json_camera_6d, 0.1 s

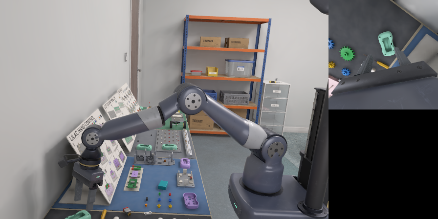R -267 305 863, -17 98 9, -73 -19 65, 64. Base. Camera 582, 4 -97 -24
{"arm": {"position": [-0.267, 0.305, 0.863], "rotation": [-0.658, -0.048, -0.751, -0.732, -0.189, 0.654], "gripper": 0.064}, "base": [0.000, 0.000, 0.000]}

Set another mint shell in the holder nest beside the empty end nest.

{"arm": {"position": [-0.270, 0.309, 0.864], "rotation": [-0.658, -0.048, -0.751, -0.732, -0.189, 0.654], "gripper": 0.064}, "base": [0.000, 0.000, 0.000]}
